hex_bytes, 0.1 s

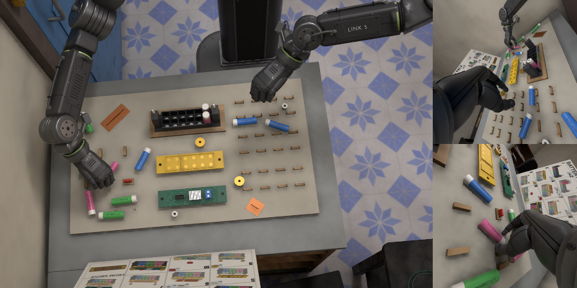R -370 1335 364, -11 98 -16, 81 0 -58, 13, tips 13 21 105, 13 58 105, 6 37 62, -8 34 56, -18 33 50. L 45 1222 541, -10 97 -20, 79 20 58, 11, tips 13 -23 105, 13 -56 106, 6 -37 62, -8 -33 56, -18 -33 50. Base. Camera 1364, -5 95 32, 100 6 0

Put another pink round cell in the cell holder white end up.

7FF806806800800800D5D800800800800800800800800800800800800800800800800800800800800800DF5800800800800800800800800800800800800800800800800800800
